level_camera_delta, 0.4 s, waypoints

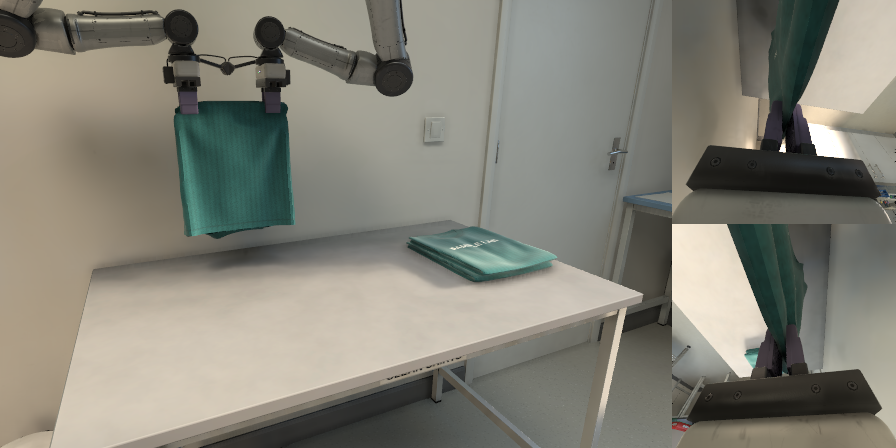R -164 23 1129, 0 100 0, -41 0 91, 10. L -347 24 1045, 0 100 0, 41 0 -91, 9. Base. Camera 449, 0 28 96, 100 0 0

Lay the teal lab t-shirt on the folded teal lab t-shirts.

R501500500500500500495 L500500500500500500498 B499428500
